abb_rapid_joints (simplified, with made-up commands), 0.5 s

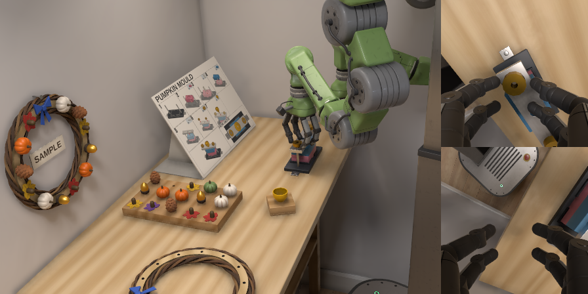R joints -23 -60 66 105 122 145 99, 271 -118 106, 0 0 -100, 69 72 0, 46, tips 18 -31 147, 18 31 147, -18 31 146, -18 -31 147. L joints -31 -38 63 89 117 151 -46, 331 46 96, 0 1 -100, 97 -25 0, 37, tips 18 27 147, 18 -26 146, -18 -26 147, -18 26 146. Torso joints 741. Base. Camera -492 1274 818, 62 -65 -44, -75 -65 -9
T_ROB_R: MoveAbsJ [-22.8,-60.0,66.5,104.8,122.1,144.9,98.6], v10, fine, tool0;
T_ROB_R: g_MoveTo 45.7;
T_ROB_R: Set_thumb [18.2,-31.1,146.8];
T_ROB_R: Set_index [18.4,30.6,146.8];
T_ROB_R: Set_middle [-18.4,31.0,146.5];
T_ROB_R: Set_ring [-18.4,-30.9,146.6];
T_ROB_L: MoveAbsJ [-31.3,-38.2,62.7,89.3,117.0,150.9,-45.8], v10, fine, tool0;
T_ROB_L: g_MoveTo 37.1;
T_ROB_L: Set_thumb [18.0,26.9,146.6];
T_ROB_L: Set_index [18.4,-26.2,146.5];
T_ROB_L: Set_middle [-18.4,-26.2,146.8];
T_ROB_L: Set_ring [-18.4,26.1,146.3];
Set_torso [740.8];
Set_base [0.0,0.0,0.0];

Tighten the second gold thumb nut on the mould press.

T_ROB_R: MoveAbsJ [-22.8,-60.1,66.4,105.0,122.1,144.9,98.7], v10, fine, tool0;
T_ROB_R: g_MoveTo 45.9;
T_ROB_R: Set_thumb [18.2,-31.2,146.8];
T_ROB_R: Set_index [18.4,30.7,146.8];
T_ROB_R: Set_middle [-18.4,31.4,146.5];
T_ROB_R: Set_ring [-18.4,-30.6,146.6];
T_ROB_L: MoveAbsJ [-28.1,-35.1,62.4,86.6,116.5,152.1,20.0], v40, fine, tool0;
T_ROB_L: g_MoveTo 36.8;
T_ROB_L: Set_thumb [18.0,26.8,146.5];
T_ROB_L: Set_index [18.4,-26.0,146.5];
T_ROB_L: Set_middle [-18.4,-25.5,146.1];
T_ROB_L: Set_ring [-18.4,26.4,146.4];
